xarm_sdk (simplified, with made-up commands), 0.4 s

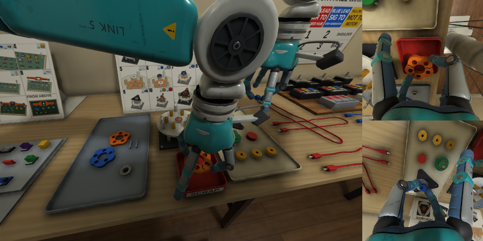R 419 -274 138, 1 1 -100, 51 86 1, 14, tips 0 -13 124, 87 0 116, 0 14 123, -79 0 120. L 301 -86 61, 0 0 -100, -73 -68 0, 51, tips 0 26 122, 78 0 121, 0 -39 123, -83 0 119. Base. Head -10 38. Camera 161 -15 287, 77 -14 -62, -18 -98 0
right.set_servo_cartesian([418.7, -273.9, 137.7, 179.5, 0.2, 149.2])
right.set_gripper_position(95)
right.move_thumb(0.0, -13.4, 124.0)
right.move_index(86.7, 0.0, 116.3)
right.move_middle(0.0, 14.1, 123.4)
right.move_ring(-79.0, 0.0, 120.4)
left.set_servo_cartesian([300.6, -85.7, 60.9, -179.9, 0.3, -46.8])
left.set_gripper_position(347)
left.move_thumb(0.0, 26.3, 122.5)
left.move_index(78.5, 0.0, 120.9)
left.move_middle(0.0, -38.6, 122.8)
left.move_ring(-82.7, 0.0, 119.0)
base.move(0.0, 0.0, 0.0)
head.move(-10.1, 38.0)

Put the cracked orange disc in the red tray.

right.set_gripper_position(0)
right.move_thumb(0.0, -4.6, 119.4)
right.move_index(86.2, 0.0, 116.7)
right.move_middle(0.0, 6.1, 119.4)
right.move_ring(-79.1, 0.0, 120.3)
left.set_servo_cartesian([302.5, -86.2, 27.6, -179.9, 0.2, -46.8])
left.set_gripper_position(248)
left.move_thumb(0.0, 3.7, 111.5)
left.move_index(78.1, 0.0, 121.1)
left.move_middle(0.0, -5.5, 110.2)
left.move_ring(-84.6, 0.0, 117.7)
